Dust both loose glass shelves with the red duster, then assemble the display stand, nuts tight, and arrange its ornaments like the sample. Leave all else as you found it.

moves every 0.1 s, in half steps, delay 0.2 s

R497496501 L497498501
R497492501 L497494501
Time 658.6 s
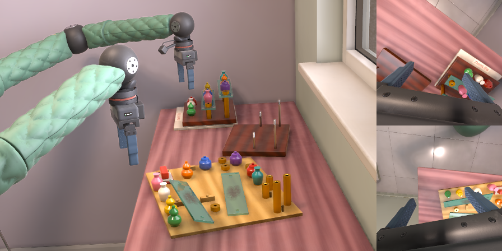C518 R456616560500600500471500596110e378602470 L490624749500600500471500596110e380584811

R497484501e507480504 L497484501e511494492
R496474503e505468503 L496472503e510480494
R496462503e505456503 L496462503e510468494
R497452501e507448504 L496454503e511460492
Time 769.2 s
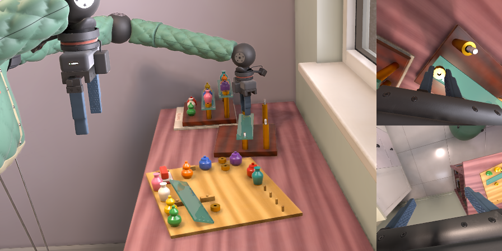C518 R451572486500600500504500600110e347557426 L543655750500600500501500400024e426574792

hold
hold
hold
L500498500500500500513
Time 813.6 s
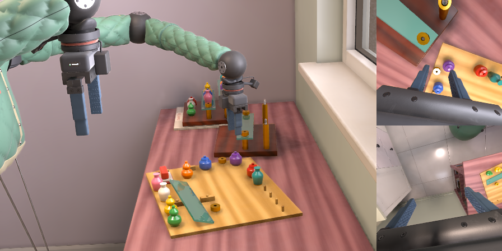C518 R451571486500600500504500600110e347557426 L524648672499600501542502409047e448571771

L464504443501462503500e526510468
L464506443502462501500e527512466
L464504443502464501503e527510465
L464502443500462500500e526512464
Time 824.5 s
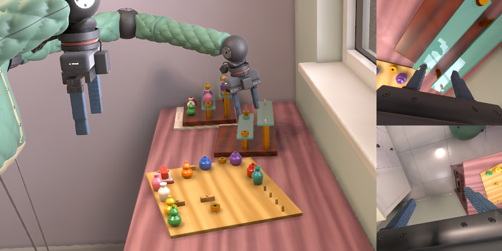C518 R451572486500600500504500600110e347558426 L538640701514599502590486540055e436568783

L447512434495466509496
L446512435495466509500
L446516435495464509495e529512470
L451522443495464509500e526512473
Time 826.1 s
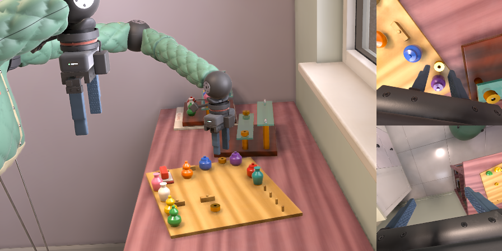C518 R451572486500600500504500600110e347558426 L515661672500600500559500581041e445579774

L497528501
L497524501
L497518501
L499512502
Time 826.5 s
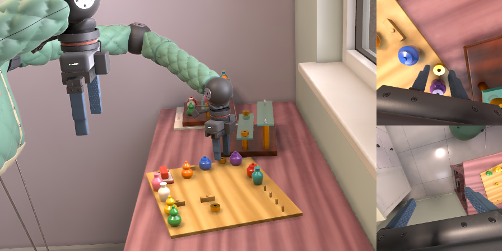C518 R451572486500600500504500600110e347558426 L515668672500600500559500581041e445582773

hold
hold
L498498504500500500476
hold
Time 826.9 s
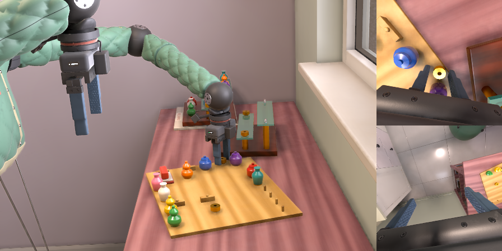C518 R451572486500600500504500600110e347558426 L515670672500600500559500580041e445583773

hold
hold
hold
hold
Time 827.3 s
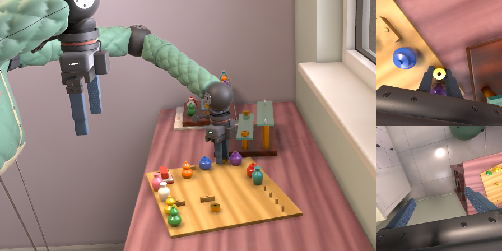C518 R451572486500600500504500600110e347558426 L515670672500600500559500580024e445583773

L497494501
L497476501
L499456502e507478495
L499446502
L498446499
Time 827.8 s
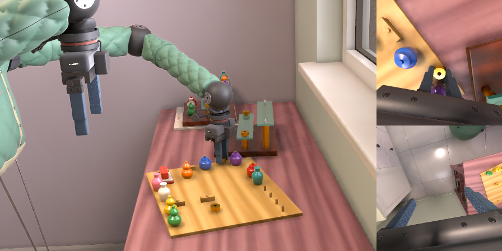C518 R451572486500600500504500600110e347558426 L515666672500600500559500581024e445581774

L497466501
hold
hold
hold
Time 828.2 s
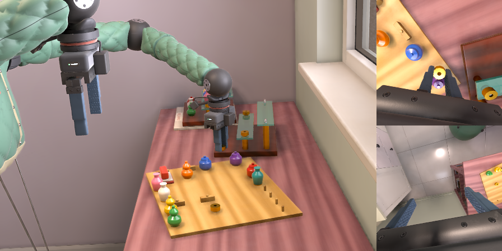C518 R451572486500600500504500600110e347557426 L515659672500600500559500580024e445578774

L503476511500488500500
L510456523500478500500
L523458551500470500500
L534472574500466500500
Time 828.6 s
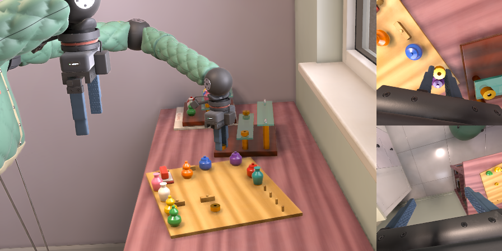C518 R451572486499600500504500600110e347557426 L516656673500600500555500584024e444576776

L542478588498464499500e480488521
L544478588500464500500
L545478587501464498500
L542478583501464498500
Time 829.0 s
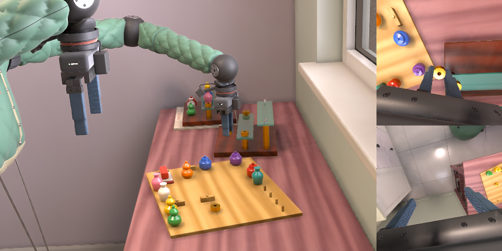C518 R451571486500600500504500600110e347557426 L524650689500600500532501595024e438574781

L542478588500464500500
L542476588500464500500e495494504
L544476588501464498500e499488502
L543478586501466498500
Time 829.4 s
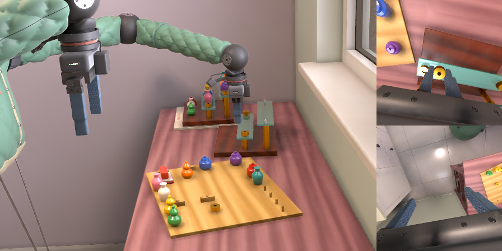C518 R451572486500600500504500600110e347557426 L534646707499600500506500600024e434572785

L541480585500466500500
L543478586500464500500
L543478586500464500500
L541478585501464498500e515496488
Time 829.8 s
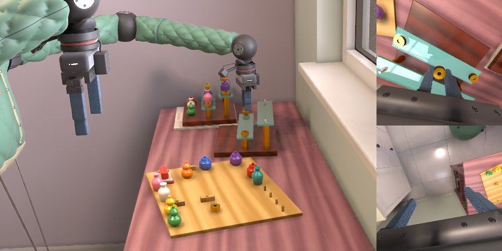C518 R451572486500600500504500600110e347558426 L544642725500600500479500598024e433571786

L542478583501464498500e516492486
L543480577501468498500e527496478
L544496550500480500500e537506468
L540504519500492500500
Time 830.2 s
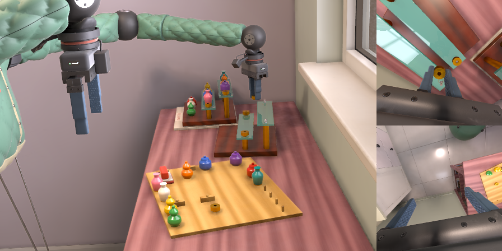C518 R451572486500600500504500600110e347558426 L553638744500600500454500589024e434570785

L523508503
hold
L497496501501500498500
hold
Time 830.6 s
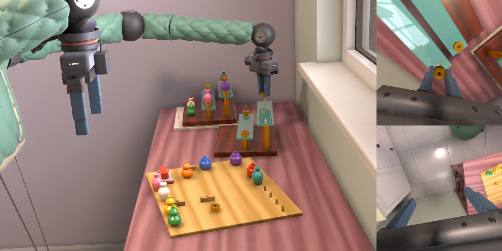C518 R451572486499600500504500600110e347557426 L561639748499600500448500586024e438570781

L497498501
L497506501
L498514499
L497516501
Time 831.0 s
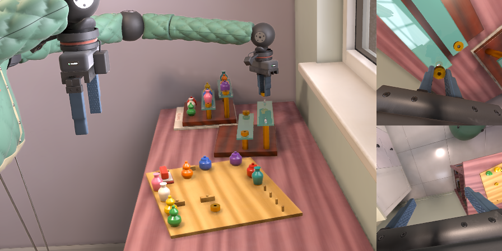C518 R451571486500600500504500600110e347557426 L560638748500600500448500586024e438570781

L497512501
L497510501
L497510501
L497506501
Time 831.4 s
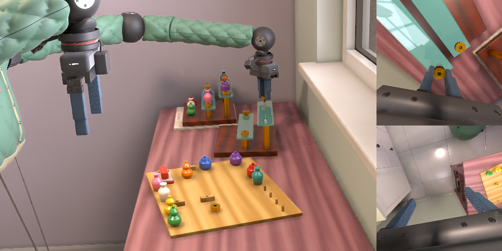C518 R451571486500600500504500600110e347557426 L560643748500600500448500586024e438572781

hold
L497500501
hold
L497500501500508500490
L497500501500542500500
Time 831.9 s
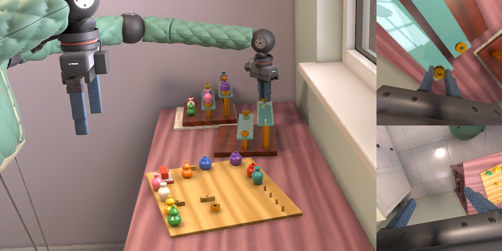C518 R451571486500600500504500600110e347557426 L560643748500600500448500586024e438572781

L497500501500580500500e514506487
L497500501500598500500
L497500501500602500500e510502489
L497500501500604500500
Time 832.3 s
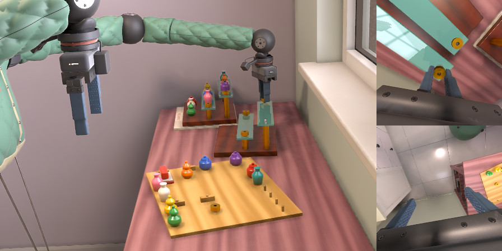C518 R451571486500600500504500600110e346556426 L560644748500600500485500599024e438572781

L497500501500602500500
L497500501500604500500e514502487
L497500501500604500500
L497500501500600500500
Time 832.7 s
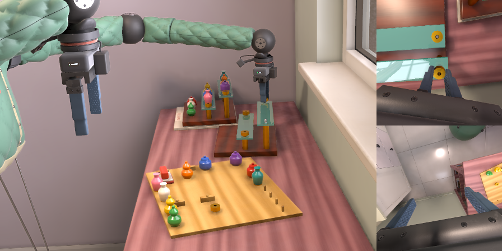C518 R451571486500600500504500600110e347557426 L560644748500600500557500582024e438572781

L497500501500600500500e513506489
L497500501500602500500
L497500501500602500500
L497500501500602500500e510502489
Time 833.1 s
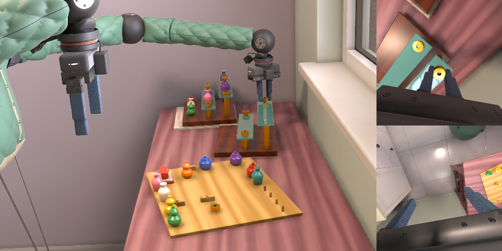C518 R451572486500600500504500600110e347557426 L560644748500600500598500520024e438572781

L497500501500602500500
L497500501500602500500
L497500501500604500500e514504487
L497500501500602500500
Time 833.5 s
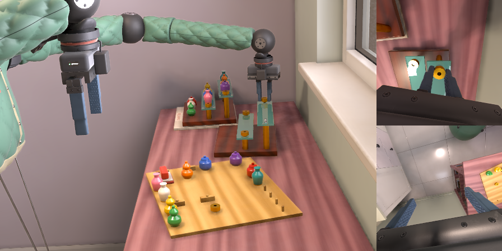C518 R451572486500600500504500600110e347557426 L560644748500600500585500447024e438573781

L497500501500602500500
L497500501500602500500e510506489
L497500501500594500500
L497500501500562500500
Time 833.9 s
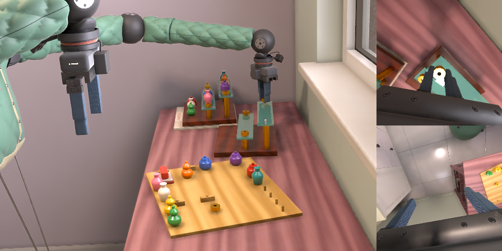C518 R451572486500600500504500600110e347556426 L560644748500600500526500403024e438572781

hold
hold
hold
L497500501500500500513
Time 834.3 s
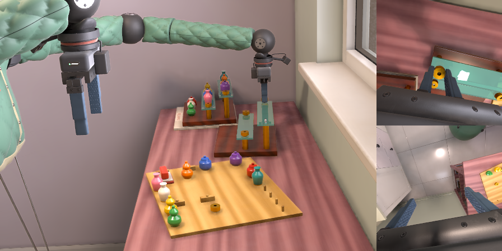C518 R451571486500600500504500600110e347557426 L560644748500600500489500401024e438573781

hold
hold
hold
L497496501500474500500
L497496501500432500500e514502487
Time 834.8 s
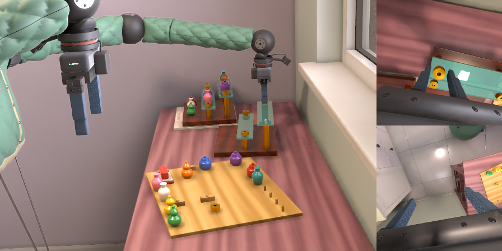C518 R451572486500600500504500600110e347557426 L560644748500600500489500401037e438573781

L497498501500402500500
L499496502500390500500e514502487
L499498502500390500500
L499496502500392500500e511502488
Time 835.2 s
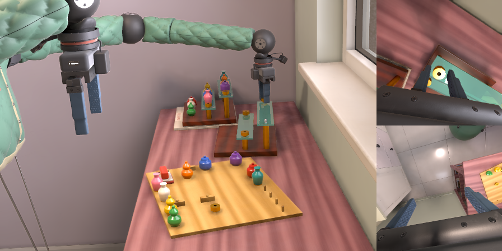C518 R451571486500600500504500600110e346557426 L560644748500600500541500409037e438572781

L497496501500390500500
L497498501500388500500
L497500501500390500500e510506489
L499496502501392498500
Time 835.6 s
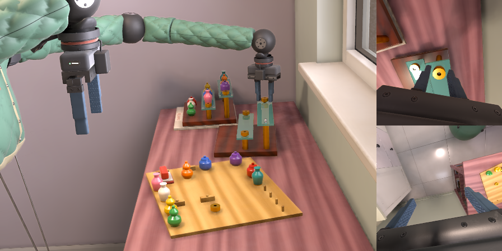C518 R451571486500600500504500600110e346556426 L560644748500600500595500467037e438573781

L499494502500390500500
L497494501500390500500e514504487
L497498501500390500500
L497498501500390500500e514502487
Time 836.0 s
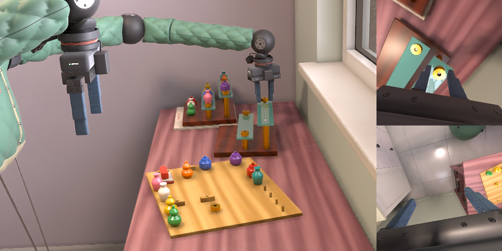C518 R451571486500600500504500600110e347557426 L560644748500600500589500546037e438573781

L497500501500392500500
L497496501500392500500e513500489
L497498501498390499500
L499496502498390499500
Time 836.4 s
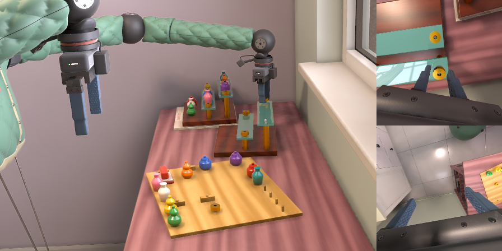C518 R451571486500600500504500600110e347557426 L560644748500600500528500596037e438572781

L497496501500388500500e514506487
L497498501500392500500
L497498501500390500500e510502489
L497500501500392500500
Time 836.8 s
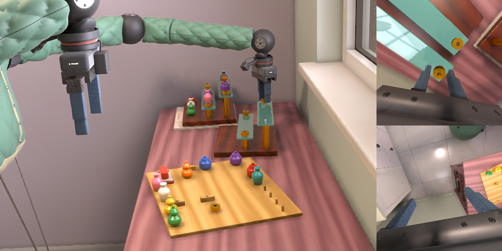C518 R451571486500600500504500600110e347556426 L560644748500600500448500586037e438572781

L499496502500388500500e516502486
L499494502500390500500
L497496501500390500500
L497500501500390500500e514506487
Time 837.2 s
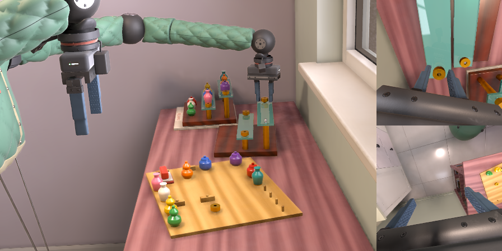C518 R451571486500600500504500600110e347556426 L560643748500600500401500512037e438572781

L497498501500392500500
L497496501501390498500
L497498501501414498500e513504489
L497498501500456500500
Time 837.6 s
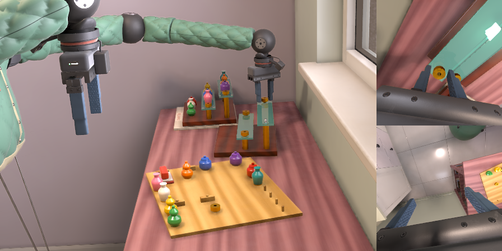C518 R451571486500600500504500600110e347557426 L560644748500600500417500444037e438573781

hold
hold
hold
L499498502500500500471
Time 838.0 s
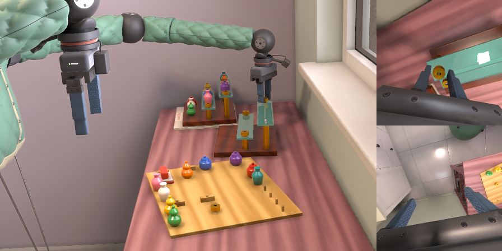C518 R451572486500600500504500600110e346556426 L560644748500600500437500422037e438572781

hold
hold
hold
hold
hold
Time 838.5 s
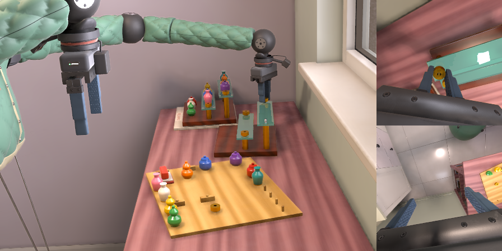C518 R451571486500600500504500600110e346556426 L560644748500600500437500422025e438572781

L497496501498526499500
L497496501498568499500
L497496501500598500500e510504489
L497496501500608500500
L497496501500610500500e514506487
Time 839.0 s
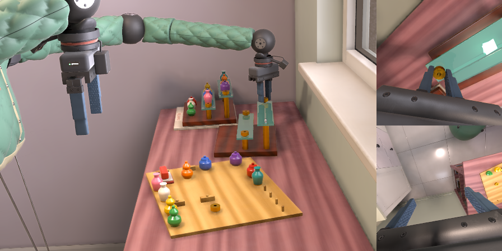C518 R451571486500600500504500600110e347557426 L560644748500600500410500456025e438572781

L497496501500610500500
L497498501500608500500e514500487
L497498501500610500500
L497498501500610500500
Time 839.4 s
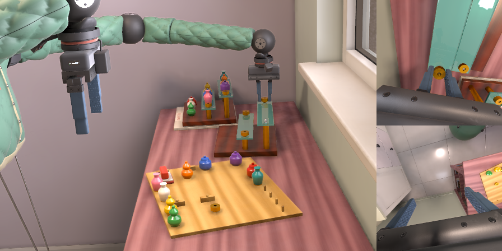C518 R451572486500600500504500600110e346557426 L560644748500600500406500535025e438572781

L497498501500612500500e510504489
L497498501500612500500
L497498501500610500500
L497498501500612500500e514502487
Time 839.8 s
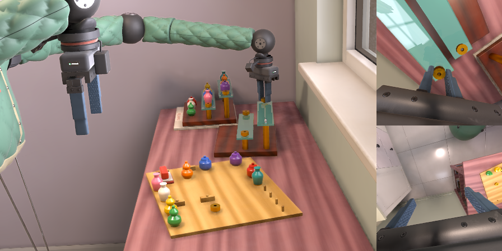C518 R451572486499600500504500600110e347557426 L560644748500600500461500592025e438572781

L497498501500608500500
L497498501500610500500
L497498501500610500500e513506489
L497498501500610500500
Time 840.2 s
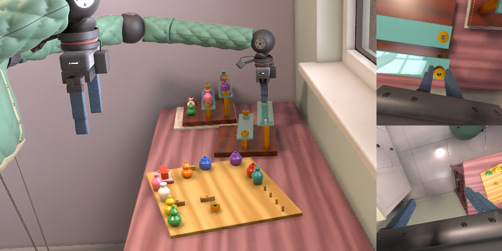C518 R451572486500600500504500600110e346557426 L560644748500600500540500592025e438573781

L497498501500608500500e514506487
L497498501500612500500
L497498501500612500500e514502487
L497498501500608500500
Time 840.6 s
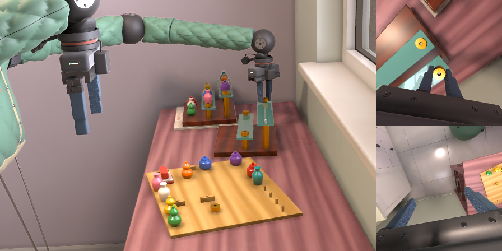C518 R451571486500600500504500600110e347556426 L560644748500600500594500533025e438572781

L497498501500610500500e513502489
L497498501500612500500
L497498501500610500500
L497498501500612500500e514504487
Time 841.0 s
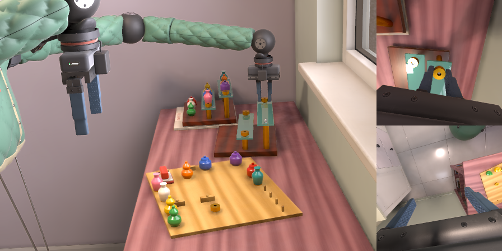C518 R451572486499600500504500600110e347557426 L560644748500600500589500455025e438572781

L497498501500610500500
L497498501500612500500
L497498501500610500500e514506487
L497498501500586500500
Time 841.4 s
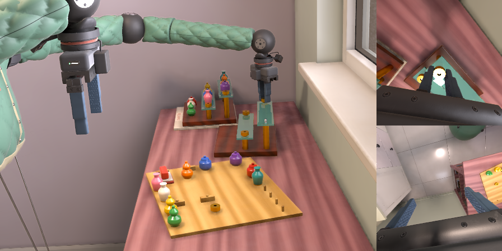C518 R451572486500600500504500600110e346557426 L560644748500600500528500404025e438573781

L497498501500544500500
hold
hold
L497498501500500500511
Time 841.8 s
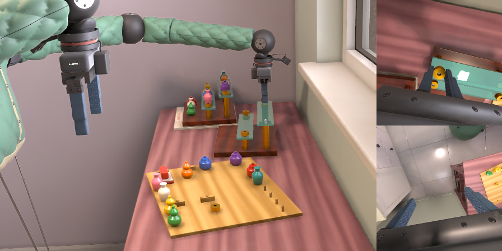C518 R451572486500600500504500600110e346556426 L560644748500600500489500401025e438572781

hold
hold
hold
L497496501500492500500
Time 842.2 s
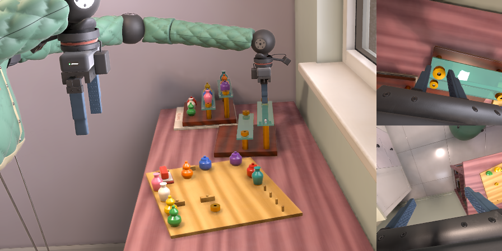C518 R451571486500600500504500600110e346556426 L560644748500600500489500401036e438573781

L497496501500454500500
L497498501500414500500e510502489
L499498502500394500500
L499496502500390500500e514504487
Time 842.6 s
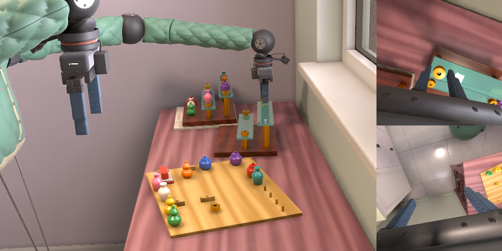C518 R451572486500600500504500600110e346556426 L560644748500600500521500402036e438572781

L497494501500390500500
L497498501500390500500e514504487
L497500501500388500500
L499498502500388500500e514504487
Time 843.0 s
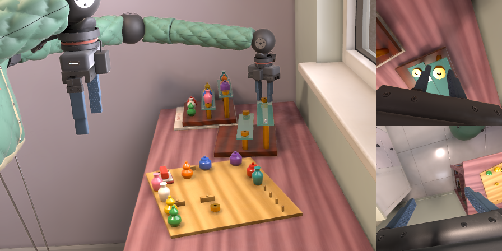C518 R451572486500600500504500600110e346556426 L560644748500600500585500447036e438572781

L497498501500390500500
L497496501500388500500e513502489
L497498501500392500500
L499496502500392500500
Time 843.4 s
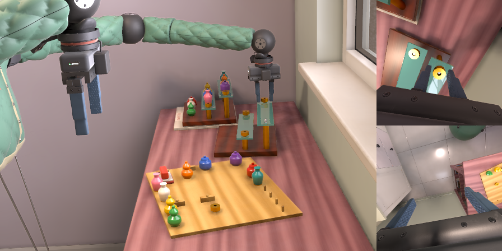C518 R451572486500600500504500600110e347557426 L560644748500600500596500527036e438572781

L499496502500390500500e511502488
L497498501500388500500
L497498501500390500500
L497498501500390500500e514506487
